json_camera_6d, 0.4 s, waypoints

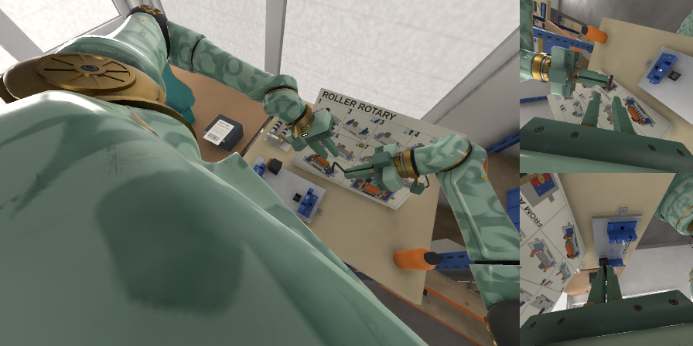R 263 2 538, -61 17 77, -32 84 -44, 5. L 190 -54 503, 70 54 47, -63 15 76, 22. Base. Head 50 62. Camera 664, 0 -47 -88
{"right": {"position": [0.263, 0.002, 0.538], "rotation": [0.719, 0.521, 0.460, -0.324, 0.837, -0.441], "gripper": 0.005}, "left": {"position": [0.190, -0.054, 0.503], "rotation": [-0.334, 0.829, -0.449, -0.634, 0.154, 0.758], "gripper": 0.022}, "base": [0.000, 0.000, 0.000], "head": [0.876, 1.082]}

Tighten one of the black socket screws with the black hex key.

{"right": {"position": [0.263, 0.000, 0.537], "rotation": [0.707, 0.539, 0.457, -0.343, 0.827, -0.445], "gripper": 0.000}, "left": {"position": [0.193, -0.052, 0.505], "rotation": [-0.331, 0.829, -0.451, -0.635, 0.158, 0.756], "gripper": 0.022}, "base": [0.000, 0.000, 0.000], "head": [0.876, 1.081]}
